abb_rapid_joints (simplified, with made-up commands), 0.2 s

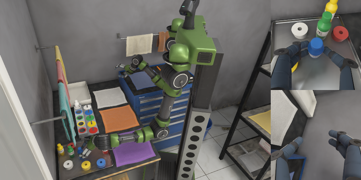R joints 16 -6 134 2 -100 -3, 538 -338 231, 91 -19 -37, 37 -8 93, 60, tips 0 -39 146, 12 38 147, -12 38 147. L joints 30 3 96 52 -74 55, 603 396 61, 68 19 -71, 26 -96 0, 30, tips 0 24 145, 12 -23 147, -12 -23 146. Torso joints 713. Base. Camera 134 1126 1104, 14 -81 -58, -99 -17 0
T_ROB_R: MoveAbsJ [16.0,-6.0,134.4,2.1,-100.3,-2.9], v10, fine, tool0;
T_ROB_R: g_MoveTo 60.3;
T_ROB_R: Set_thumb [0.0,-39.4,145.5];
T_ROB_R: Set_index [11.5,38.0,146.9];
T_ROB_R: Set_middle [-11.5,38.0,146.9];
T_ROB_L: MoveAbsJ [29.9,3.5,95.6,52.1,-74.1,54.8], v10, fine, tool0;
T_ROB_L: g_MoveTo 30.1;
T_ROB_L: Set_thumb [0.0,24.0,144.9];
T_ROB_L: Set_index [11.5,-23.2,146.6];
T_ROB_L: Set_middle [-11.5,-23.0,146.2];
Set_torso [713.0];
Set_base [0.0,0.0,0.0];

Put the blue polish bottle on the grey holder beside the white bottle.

T_ROB_R: g_MoveTo 59.6;
T_ROB_R: Set_thumb [0.0,-39.2,146.3];
T_ROB_R: Set_index [11.5,37.6,146.8];
T_ROB_R: Set_middle [-11.5,37.6,146.8];
T_ROB_L: g_MoveTo 14.2;
T_ROB_L: Set_thumb [0.0,11.9,141.2];
T_ROB_L: Set_index [11.5,-13.7,143.9];
T_ROB_L: Set_middle [-11.5,-12.8,143.1];
Set_base [0.1,0.0,0.0];
